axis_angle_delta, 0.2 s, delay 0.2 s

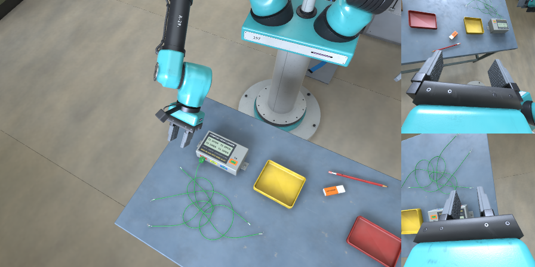R 823 -188 147, 66 -7 -75, -13 -99 -3, 36. L 530 358 280, 70 -44 -57, -42 -89 17, 94. Camera 1135 96 932, -40 -26 -88, -41 91 -8

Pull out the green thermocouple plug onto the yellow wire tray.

right position: 1.8 5.3 -4.8; rotation: 0.25 0.95 0.22 10.6
left position: 0.0 0.0 0.0; rotation: -0.81 -0.08 -0.57 0.1
